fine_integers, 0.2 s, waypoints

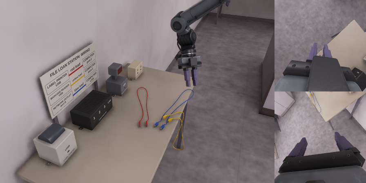R 268 -266 1267, -5 62 -78, 92 -27 -27, 94. L 150 660 1138, -36 38 -85, 72 69 0, 23. Base. Camera -73 1536 1708, 41 -70 -58, -86 -50 0
26802,-26600,126673,-20840,-14283,-4330,9400,15004,65959,113803,-10289,-24044,-2969,2346,0,0,0

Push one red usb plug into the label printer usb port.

26892,-26571,126690,-20834,-14290,-4324,9400,15099,65987,113843,-10280,-24050,-2959,2346,4767,2662,-813
